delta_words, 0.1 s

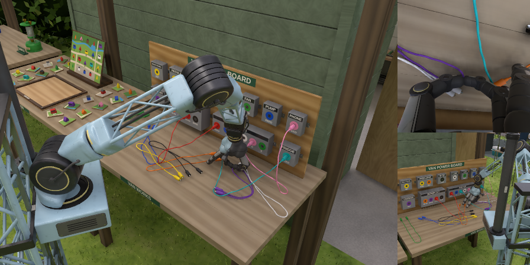R 163 969 1208, 3 99 14, -83 -5 55, 0, tips 0 -11 158, 30 110 169, 0 7 161, -30 103 173. Base. Camera 985, 0 54 84, 100 -1 0

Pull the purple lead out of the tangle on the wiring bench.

R left 6 up 51 near 5 tipaway 0t500522484i500496502m500466470r500494503 B500500500
